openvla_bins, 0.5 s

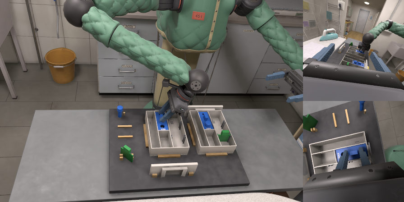R 44 59 1042, -58 63 51, -12 -69 72, 33. L 454 -46 913, -95 18 -24, -30 -68 67, 110. Camera 825, 11 -73 -67

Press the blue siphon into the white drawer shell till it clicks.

99 108 120 131 108 110 111 128 128 128 128 128 128 255
